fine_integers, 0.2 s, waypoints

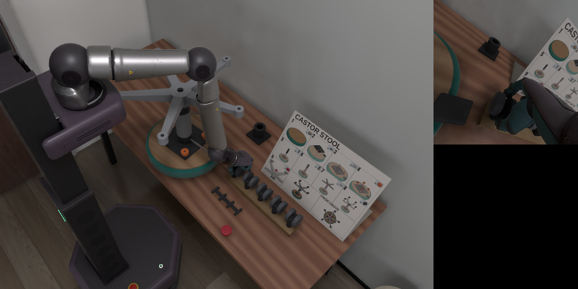R 481 -257 63, 0 1 -100, 99 -14 0, 46, tips 15 14 124, 24 70 126, 6 80 126, -10 40 66, -21 39 59. Base. Camera -189 -859 1307, 43 47 -77, 75 -67 1
48060,-25692,6335,-23684,-20542,-16,4633,1495,1376,12422,2356,6997,12557,641,8020,12553,-970,3980,6624,-2091,3862,5931,0,0,0

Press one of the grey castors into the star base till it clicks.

48057,-25691,6330,-23620,-20558,-13,4359,1499,1377,12420,2356,6397,12557,639,8060,12536,-975,3985,6640,-2067,3861,5933,7,-74,-2
